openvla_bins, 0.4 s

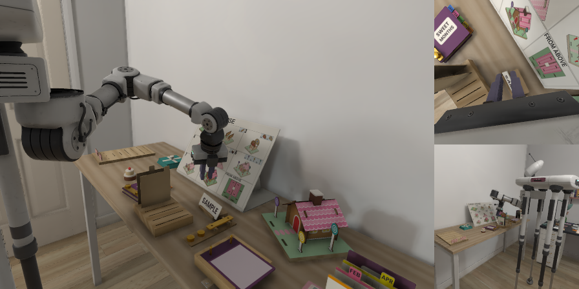R -38 107 894, -14 80 58, 95 -7 31, 17. Base. Camera 1301, 4 -96 -29

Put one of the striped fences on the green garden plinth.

97 121 149 127 125 126 41 128 128 128
